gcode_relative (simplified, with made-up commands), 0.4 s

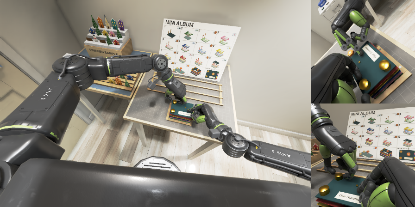R 378 -135 63, 38 65 -66, 91 -17 37, 0, tips 21 44 80, 17 50 125, 6 44 74, -10 40 66, -22 39 60. L 434 -64 55, 0 0 -100, 36 93 0, 18, tips 17 -24 106, 17 -70 108, 7 -43 74, -10 -41 66, -22 -39 59. Base. Head 5 57. Camera 91 5 548, 55 5 -83, 9 -100 0

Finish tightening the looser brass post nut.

T2 G91 G1 X-0.6 Y1.3 Z1.1 A0.0 B0.0 C-0.5 S10.1
T2 M100 (thumb) 0.0 -5.2 0.0
T2 M100 (index) 1.4 4.3 0.1
